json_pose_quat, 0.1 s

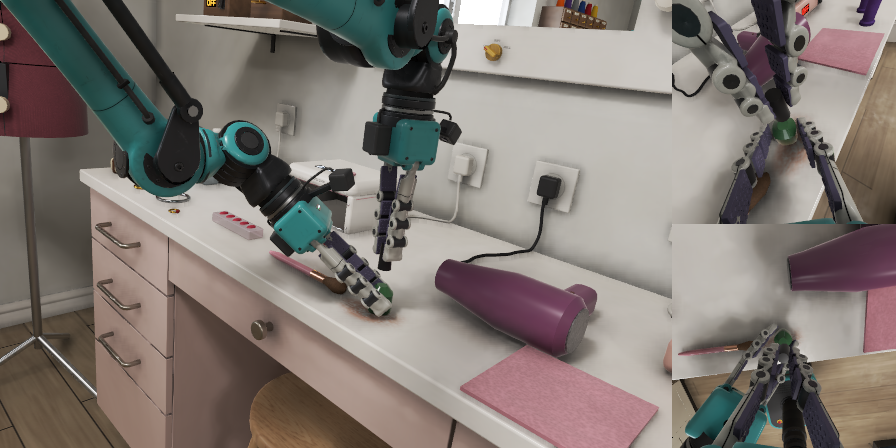R 779 -45 98, 0 0 -100, -35 -93 0, 15. L 777 -37 26, 51 -57 -64, -74 -67 0, 41. Camera 266 -445 319, 68 66 -30, 72 -69 11
{"right": {"position": [0.779, -0.045, 0.098], "rotation": [0.002, 0.984, -0.180, 0.001], "gripper": 0.015}, "left": {"position": [0.777, -0.037, 0.026], "rotation": [0.171, 0.828, -0.368, 0.387], "gripper": 0.041}}

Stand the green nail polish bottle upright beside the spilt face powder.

{"right": {"position": [0.780, -0.047, 0.097], "rotation": [0.004, 0.983, -0.182, 0.003], "gripper": 0.000}, "left": {"position": [0.777, -0.040, 0.024], "gripper": 0.045}}
